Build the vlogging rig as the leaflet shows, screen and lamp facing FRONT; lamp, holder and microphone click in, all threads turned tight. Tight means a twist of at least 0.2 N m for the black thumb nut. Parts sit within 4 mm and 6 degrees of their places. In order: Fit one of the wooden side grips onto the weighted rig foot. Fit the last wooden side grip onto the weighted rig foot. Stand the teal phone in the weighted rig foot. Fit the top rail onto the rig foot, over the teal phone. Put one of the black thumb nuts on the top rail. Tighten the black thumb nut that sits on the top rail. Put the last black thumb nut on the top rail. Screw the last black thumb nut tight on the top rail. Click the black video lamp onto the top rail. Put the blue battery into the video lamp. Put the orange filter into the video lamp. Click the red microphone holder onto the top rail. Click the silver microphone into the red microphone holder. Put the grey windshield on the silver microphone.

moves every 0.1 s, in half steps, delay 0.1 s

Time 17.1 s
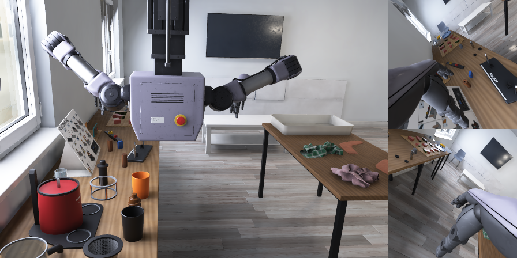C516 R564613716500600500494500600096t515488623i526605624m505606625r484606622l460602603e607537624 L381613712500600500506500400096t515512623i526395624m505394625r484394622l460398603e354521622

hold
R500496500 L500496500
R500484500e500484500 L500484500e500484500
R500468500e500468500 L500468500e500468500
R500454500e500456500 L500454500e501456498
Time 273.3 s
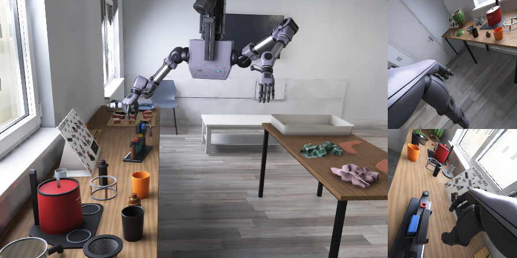C516 R407630753501600498443499418034t515512624i523580625m505543574r489540566l473538560e420608854 L589585689500600500522500598096t515512623i526395624m505394625r484394622l460398603e637493766

B511450439
B512443431
B512439425
B512438424
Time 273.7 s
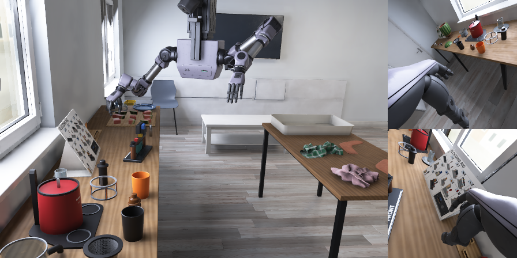C516 R378629773501600498431499428034t515512624i523580625m505543574r489540566l473538560e407608869 L548585683500600500537500593096t515512623i526395624m505394625r484394622l460398603e609493752

B512439426
B512443431
B511450439
B508461452
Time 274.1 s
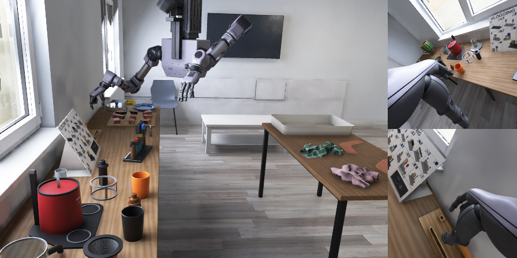C516 R338629814500600498416499446034t515512624i523580625m505543574r489540566l473538560e389607903 L482585686500600500558500582096t515512623i526395624m505394625r484394622l460398603e554493738

B506472465
B504483478
hold
hold
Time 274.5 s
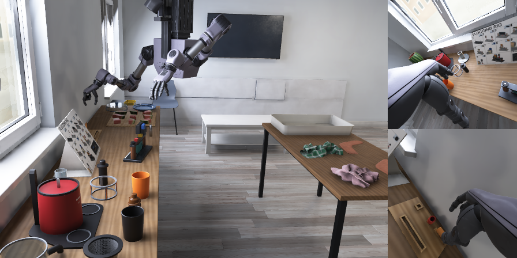C516 R327629832500600498411499454034t515512624i523580625m505543574r489540566l473538560e386607913 L458585691500600500565500576096t515512623i526395624m505394625r484394622l460398603e540493737

hold
hold
hold
hold
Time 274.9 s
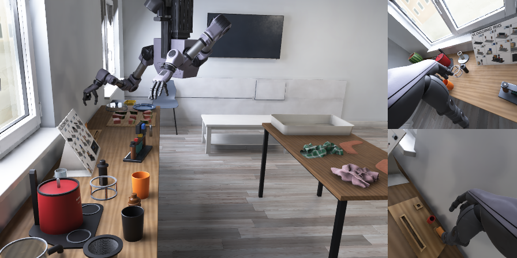C516 R328629832500600498411499454034t515512624i523580625m505543574r489540566l473538560e386608913 L459585691500600500565500576096t515512623i526395624m505394625r484394622l460398603e540493737

Rt500499501i500503501m500500502
Rt500492502i501511502m500503518
Rt500483501i502518501m500517538
Rt500479498i502518499m500548546
Rt500484497i501515497m500552533
Rm500544513
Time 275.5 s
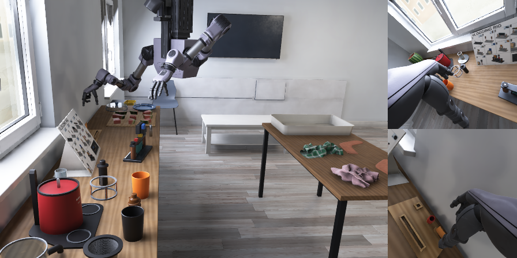C516 R327629832500600498411499454076t515494625i525599626m505571620r489540566l473538560e386608913 L459585691500600500565500576096t515512623i526395624m505394625r484394622l460398603e540493737

Rm500524501
hold
hold
hold
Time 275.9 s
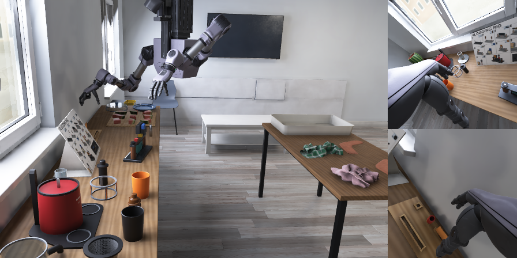C516 R327629832500600498411499454096t515488623i526606624m505605625r489540566l473538560e386608913 L459585691500600500565500576096t515512623i526395624m505394625r484394622l460398603e540493737

hold
R488520508500510500500t500508501i499494501m500496500
R474542519500522500500t500512501i499491501m500493500
R461568529502534500500t500514501i499489501m500490500
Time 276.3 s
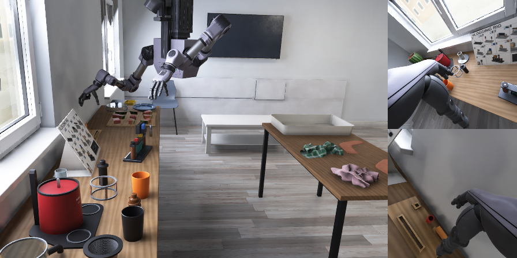C516 R325634833500600498408499461091t515495624i525600625m505602625r489540566l473538560e388610912 L459585691500600500565500576096t515512623i526395624m505394625r484394622l460398603e540493737

R453580533502540500500t500512500i499490500m500489500
R455588531502540500500t500511500i499489500m500489500
R461586529502534500500t500512500i499489500m500489500
R476572517502520500500t500512500i499489500m500489500
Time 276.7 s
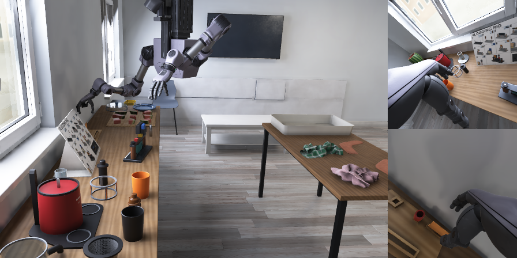C516 R317649839501600500401501484067t515508624i524588626m505591625r489540566l473538560e393615906 L459585691500600500565500576096t515512623i526395624m505394625r484394622l460398603e540493737

R490554506t500512500i499489500m500489500
R500528500t500510500i499489500m500489500
R500510500500500502500t500509500i499489500m500489500
Rt500508500i499489500m500489500
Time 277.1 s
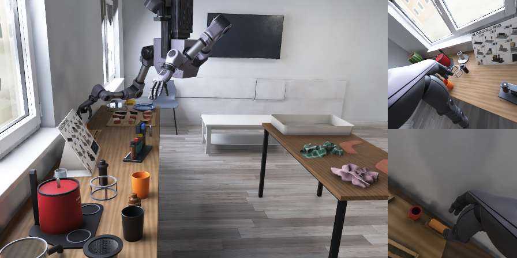C516 R315658841500600500401500489036t515522624i523573626m505575625r489540566l473538560e397618902 L459585691500600500565500576096t515512623i526395624m505394625r484394622l460398603e540493737

Rt500507500i499494500m500489500
Rt500502500i500495500m500495500
Rt500502500m500496500
R500498500t501510497i499493498m500495498r500500499l500500499
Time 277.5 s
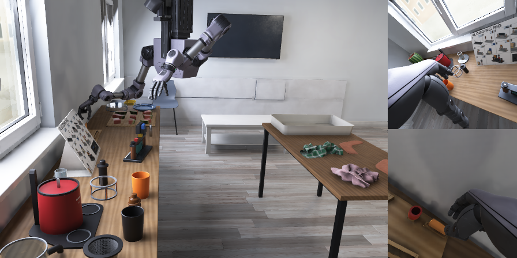C516 R315658841500600500401500489023t515528624i522565626m505566625r489540566l473538560e397618902 L459585691500600500565500576096t515512623i526395624m505394625r484394622l460398603e540493737

Rt501500500i500499500m500499500r500499500l500499500
Rt500502499i500498499m500498499r500499500l500499500
R502500498t500496502i500503501m500502501r500500501
hold
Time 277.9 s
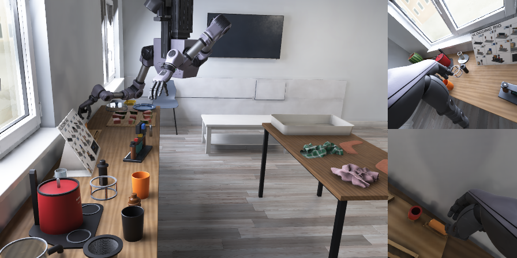C516 R315658841500600500401500489017t515531623i522562625m505563624r489539566l473537560e397618902 L459585691500600500565500576096t515512623i526395624m505394625r484394622l460398603e540493737

Rm500501501l500501500
R500510500
R502530500
R504544500
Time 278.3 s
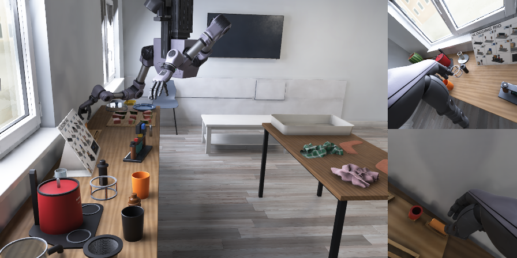C516 R315660840500600500401500489020t515529625i522564626m505564625r489540566l473538559e398619901 L459585691500600500565500576096t515512623i526395624m505394625r484394622l460398603e540493737

R502544502
R500532500
R500516500
hold
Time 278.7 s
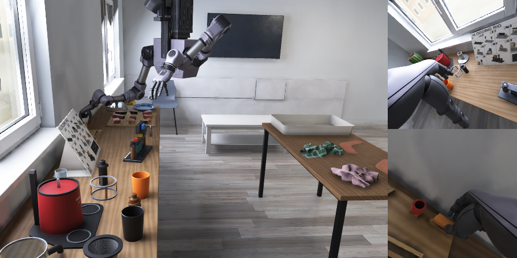C516 R315667840500600500401500489020t515529625i522564626m505564625r489540566l473538560e400621899 L459585691500600500565500576096t515512623i526395624m505394625r484394622l460398603e540493737

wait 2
Rt500505500i500495500m500496500
Rt500507500i499494500m500495500
Ri499494500m500494500
Rt500506500i499493500m500494500
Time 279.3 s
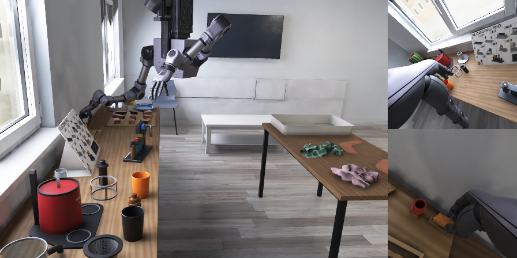C516 R315667840500600500401500489011t515534625i522560626m505561626r489540566l473538560e401621899 L459585691500600500565500576096t515512623i526395624m505394625r484394622l460398603e540493737

Rt500506500i499494500m500494500
Rt500506499i499493499m500494499
Rt500506499m500494499
Rt500507498m500498499r500500499
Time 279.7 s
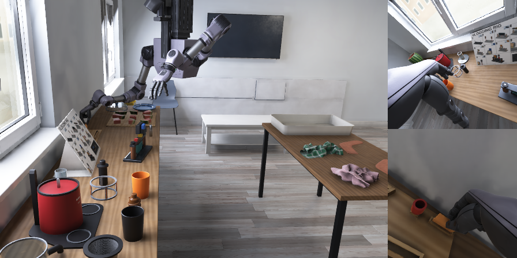C516 R315667840500600500401500489000t515539625i521554626m505555626r489540566l473538560e400621899 L459585691500600500565500576096t515512623i526395624m505394625r484394622l460398603e540493737

Rt501512496i500494498m500497498r500500497l500500497
Rt502516494i499492497m500495497
R500488500r500500497
R500466500t502515494i499490496m500493496r500500497l500500498
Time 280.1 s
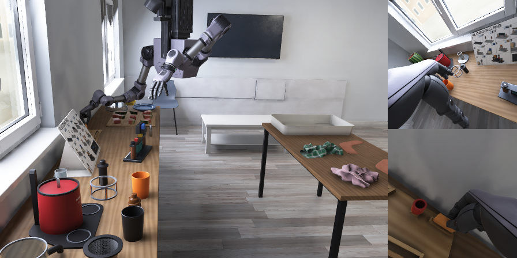C516 R315667840500600500401500489000t515541624i521553626m505554625r489540564l473538557e400621899 L459585691500600500565500576096t515512623i526395624m505394625r484394622l460398603e540493737

R504450498500492500500r500500497l500500498
R512448494500476500500m500493497r500500497l500500498
R520458490500456500500
R526474485500444500500r500501497l500501498
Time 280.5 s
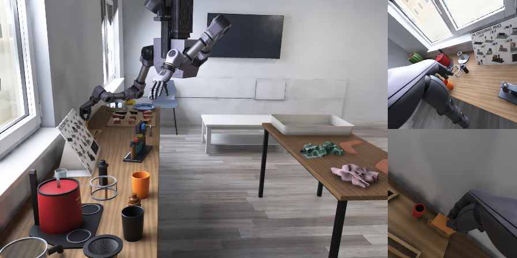C516 R317657840500600500402500478000t515541624i521553626m505553625r489540560l473538555e397617906 L459585691500600500565500576096t515512623i526395624m505394625r484394622l460398603e540493737

R530486483500436498500
R532490481500434498500
R530490481498434500500m500494497r500501498l500501498
R532490481498434500500
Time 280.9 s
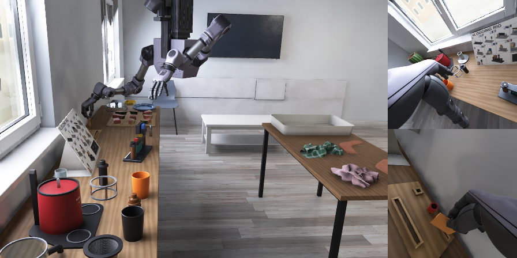C516 R322655837500600501418500443000t515541624i521553626m505553625r488541558l473539553e393611914 L459585691500600500565500576096t515512623i526395624m505394625r484394622l460398603e540493737

R532490483500436498500
R530488481500436498500r500501499l500501499
R524490483498446498500
R518494488498460500500
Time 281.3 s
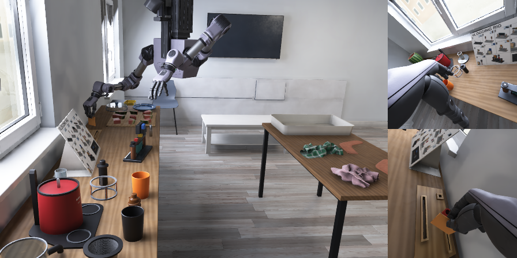C516 R329652833500600501453501412000t515541624i521553626m505553625r488542556l472540551e387603921 L459585691500600500565500576096t515512623i526395624m505394625r484394622l460398603e540493737

R512496494498476500500
R506498498500488498500
hold
hold
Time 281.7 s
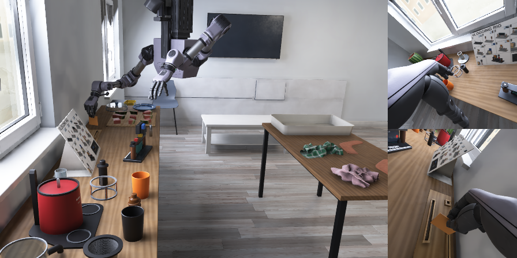C516 R332651831500600500472500404000t515541624i521553626m505553625r488543556l472540551e383599922 L459585691500600500565500576096t515512623i526395624m505394625r484394622l460398603e540493737

hold
B499502504
B498509514
B496517528
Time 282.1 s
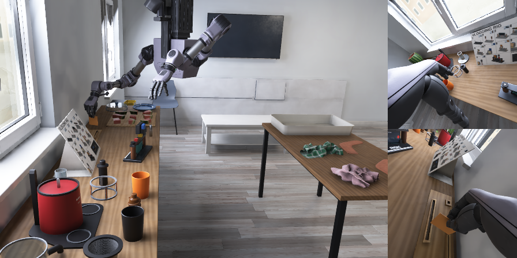C516 R332651831500600500472500404000t515541624i521553626m505553625r488543556l472540551e383599921 L460585691500600500564500576096t515512623i526395624m505394625r484394622l460398603e541493737

B494526542
B492533554
B490540565
B489543571
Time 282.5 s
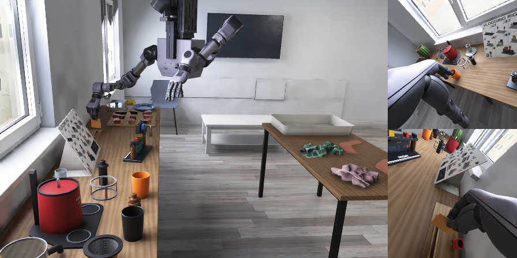C516 R346651806500600500486500401000t515541624i521553626m505553625r488543556l472540551e385599899 L492585685500600500553500585096t515512623i526395624m505394625r484394622l460398603e571493743

R500500500 B488545575
B488545575
B489543572
B490539566
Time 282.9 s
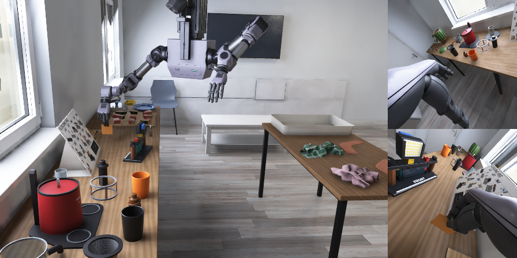C516 R372651775500600500505500400000t515541624i521553626m505553625r488543556l472540551e391600877 L538585683500600500536500593096t515512623i526395624m505394625r484394622l460398603e600493753

B491534556
B493527544
B496518531
B498509517
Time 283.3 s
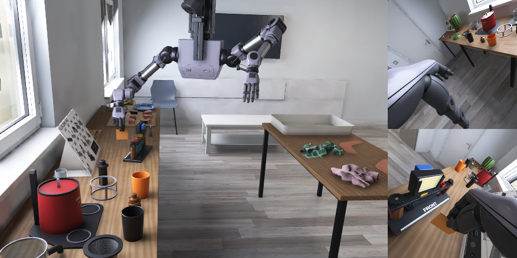C516 R402652750500600501523501403000t515541624i521553626m505553625r488543556l472540551e402600853 L581585691500600500519500598096t515512623i526395624m505394625r484394622l460398603e631493772

hold
hold
hold
hold
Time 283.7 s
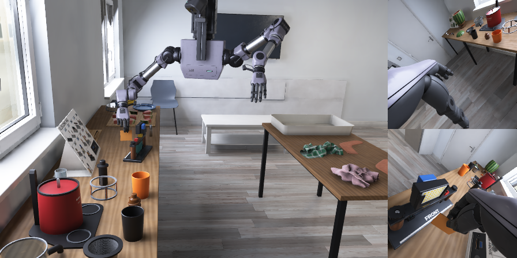C516 R404651748500600500524500403000t515541624i521553626m505553625r488543556l472540551e403599852 L585585692500600500517500598096t515512623i526395624m505394625r484394622l460398603e632493773

hold
R503480495500492500500
R510456487499484502500
R512430479497476501500
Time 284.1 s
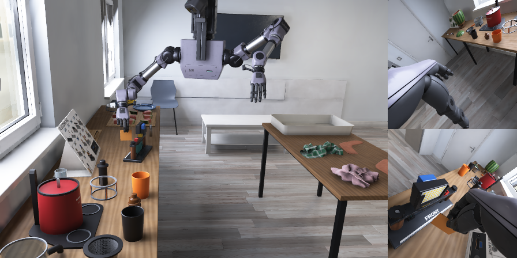C516 R404650748500600500526500404000t515541624i521553626m505553625r488543556l472540551e402599852 L585585692500600500517500598096t515512623i526395624m505394625r484394622l460398603e631493772

R517414477497470501500
R516404475499466502500
R520404472499464502500
R523424476497456501500
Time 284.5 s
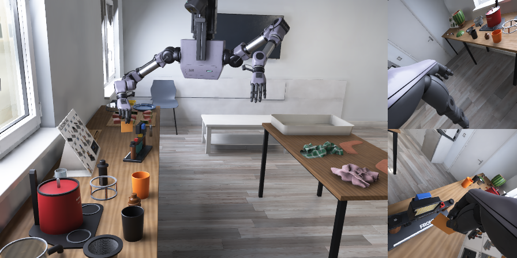C516 R408631743499600499548500412000t515541624i521553626m505553625r488543556l472540551e392588843 L585585692500600500517500599096t515512623i526395624m505394625r484394622l460398603e632493772

R526450487496448500500
R529468505496442500500
R529472523496442500500
R528472532496438500500
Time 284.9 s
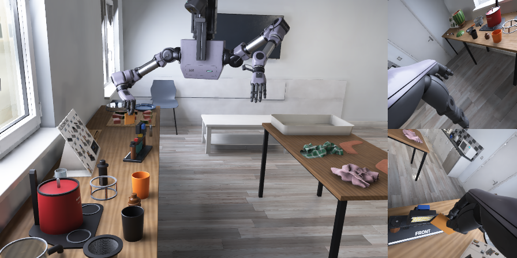C516 R414621741499600495577497436000t515541624i521553626m505553625r488543556l472540551e391586837 L585585692500600500517500599096t515512623i526395624m505394625r484394622l460398603e632493772

R528474532497438498500
R527482529497442498500
R524492527497448498500
R515512518498464499500t503515495
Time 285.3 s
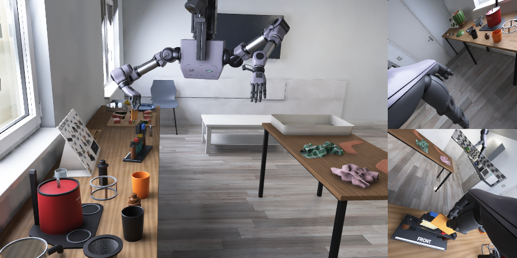C516 R419616748502600492597496474000t515541624i521553626m505553625r488543556l472540551e390586833 L585585692500600500517500599096t515512623i526395624m505394625r484394622l460398603e632493772

R507530508500484500500
R503524504
hold
hold
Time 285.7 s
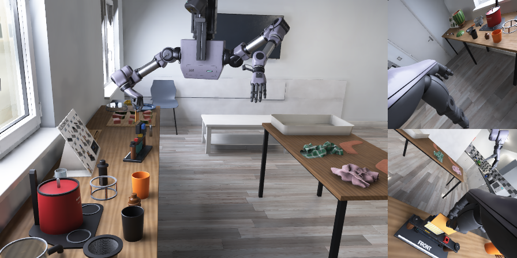C516 R421620749504600491599495486000t515541625i521553626m505553625r488543556l472540551e393590832 L585585692500600500517500599096t515512623i526395624m505394625r484394622l460398603e632493772

R500502500
hold
R500510500502498501500
R498516499
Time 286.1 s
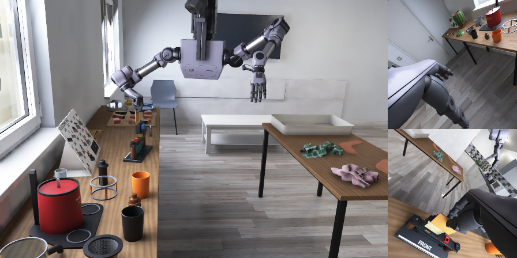C516 R421620749503600491599495486000t515541625i521553626m505553625r488543556l472540551e393590832 L585585692500600500517500599096t515512623i526395624m505394625r484394622l460398603e632493772

R501518498
R500516500
R504510500
R507504499
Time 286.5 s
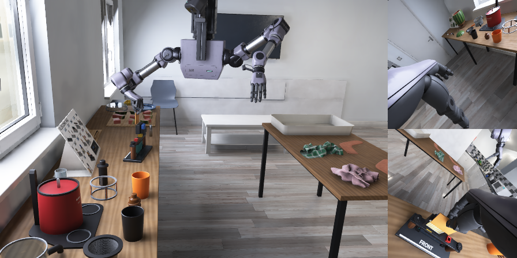C516 R421623749503600492599496487000t515541625i521553626m505553625r488543556l472540551e395593831 L585585692500600500517500599096t515512623i526395624m505394625r484394622l460398603e632493772

R508502498
R507500499
R507500504
R502500508
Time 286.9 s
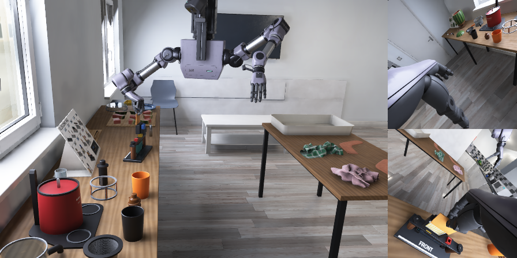C516 R423624749503600492599496487000t515541625i521553626m505553625r488543556l472540551e397595831 L585585692500600500517500599096t515512623i526395624m505394625r484394622l460398603e632493772

R501500510
R499500506501498498500
R500504500505500498500
R499506493510500499500
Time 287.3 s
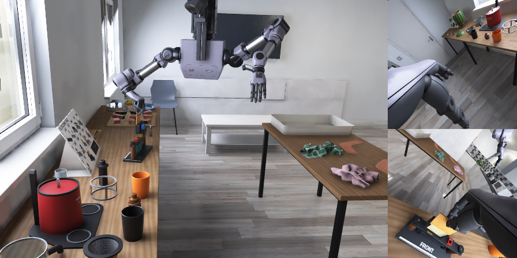C516 R423624751503600492599496487000t515541625i521553626m505553625r488543556l472540551e395594833 L585585692500600500517500599096t515512623i526395624m505394625r484394622l460398603e632493772

R499508490510500499500
R498510492510500499500
R497508496
hold
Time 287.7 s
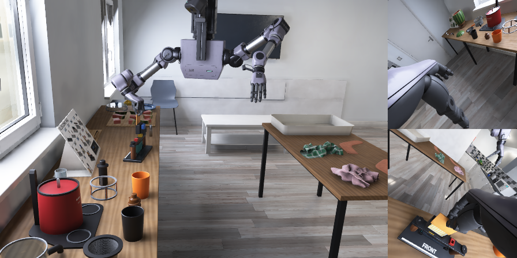C516 R422625749505600499599495487000t515541625i521553626m505553625r488543556l472540551e400599827 L585585692500600500517500599096t515512623i526395624m505394625r484394622l460398603e632493772

hold
hold
R500518500
R500534500501498498500
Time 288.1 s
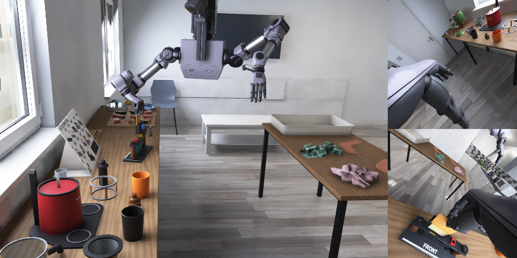C516 R422626749505600500599496487000t515541625i521553626m505553625r488543556l472540551e401600827 L585585692500600500517500599096t515512623i526395624m505394625r484394622l460398603e632493772

R500544500
R499542502
R499536502
R500526500
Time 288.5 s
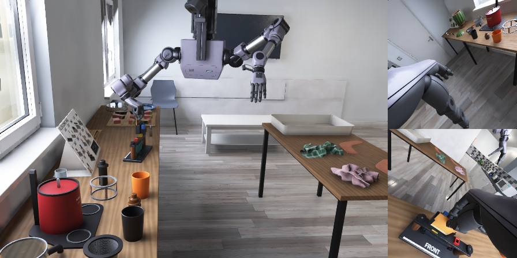C516 R422634749506600500599495488000t515541625i521553626m505553625r488543556l472540551e405604827 L585585692500600500517500599096t515512623i526395624m505394625r484394622l460398603e632493772

R500514500
hold
hold
Rt501508498i500495498m500497499
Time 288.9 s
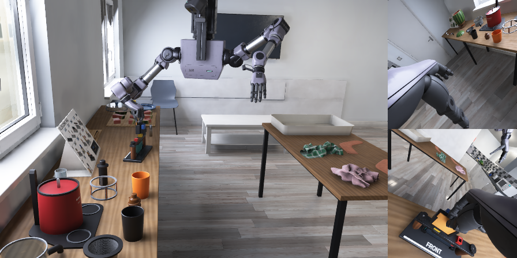C516 R422636749505600500599495488000t515540625i521553626m505553625r488543556l472540551e406605827 L585585692500600500517500599096t515512623i526395624m505394625r484394622l460398603e632493772

R502500501t500499500i500499500m500499500
Ri500501500m500501500
R500496500
R500476500t500500499i500501500m500501500
R500454500t500499500i500501500m500502500
R500446500t500495500i500505500m500505500
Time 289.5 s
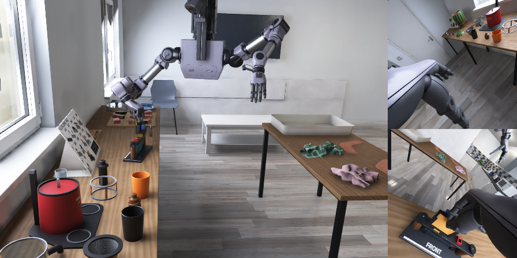C516 R422633749505600501599495488001t515539625i521555626m505554625r488543556l472540551e403603826 L585585692500600500517500599096t515512623i526395624m505394625r484394622l460398603e632493773

R500454500t500492500i501508500m500508500r500498505l500499504
R500472500t500492500i501509500m500509500r500499505l501497505
R500490500m500505500r500500506l501498506
Rr500499506l500499504
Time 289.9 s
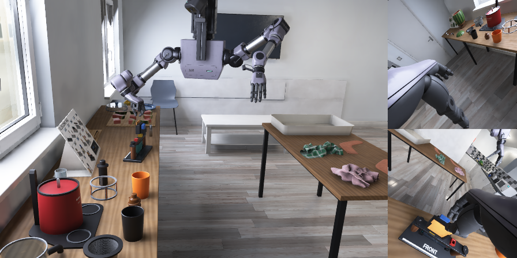C516 R422625749505600500599495488017t515531625i522563626m505563625r488541560l473538555e400599826 L585585692500600500517500599096t515512623i526395624m505394625r484394622l460398603e632493773

Rl500500503
Rr500499503l500500502
hold
Rr500500501l500500501
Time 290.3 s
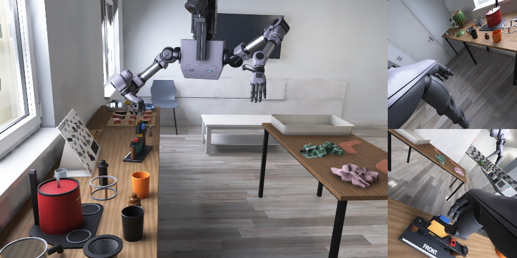C516 R422625749505600500599495488020t515530625i522565626m505564625r489540565l473538559e400599826 L585585692500600500517500599096t515512623i526395624m505394625r484394622l460398603e632493773

R497500501
hold
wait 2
B500499499
B501497492
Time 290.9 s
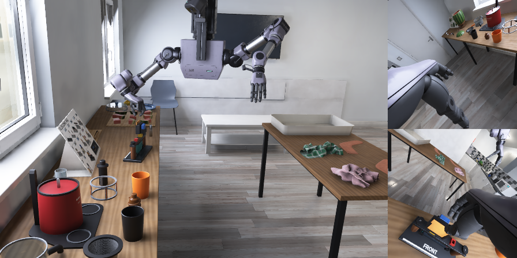C516 R422625749505600500599495488020t515530625i522565626m505564625r489540566l473538559e400599826 L585585692500600500517500599096t515512623i526395624m505394625r484394622l460398603e632493772

B504493480
B506488464
R498500499 B509482451
B510478439
